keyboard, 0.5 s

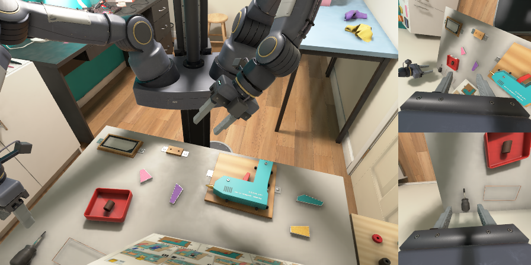R -433 493 236, -4 99 -13, 96 0 -28, 60. L 13 387 426, -64 77 -7, 76 64 4, 56. Base. Camera 616, -2 70 72, 100 2 0

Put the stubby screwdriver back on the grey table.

esc
